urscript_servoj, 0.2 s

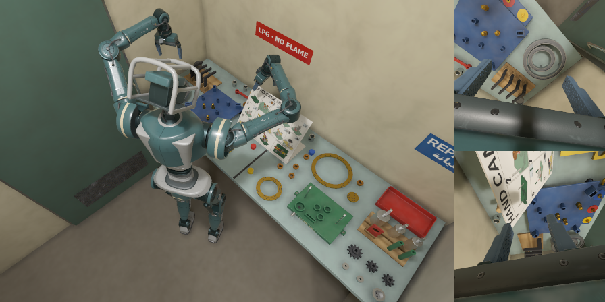R joints 108 55 -99 85 -69 80 144, 534 -272 1156, 14 31 -94, -91 41 0, 53. L joints 135 32 -120 74 -54 98 -145, 504 222 1285, 0 0 -100, 0 100 0, 110. Torso joints 481. Base. Camera -577 -437 2153, 53 17 -83, 28 -96 -2
servoj([1.8870, 0.9576, -1.7282, 1.4905, -1.1987, 1.4003, 2.5141]) # right
rq_move(133) # right
servoj([2.3523, 0.5511, -2.0884, 1.2908, -0.9398, 1.7069, -2.5321]) # left
rq_move(0) # left
set_torso([0.481])
set_base([0.000, 0.000, 0.0000])

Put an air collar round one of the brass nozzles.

servoj([1.8877, 0.9623, -1.7280, 1.4949, -1.1988, 1.4002, 2.5139]) # right
servoj([2.3546, 0.5506, -2.0878, 1.2943, -0.9391, 1.7068, -2.5285]) # left
set_base([-0.011, -0.017, 0.0001])
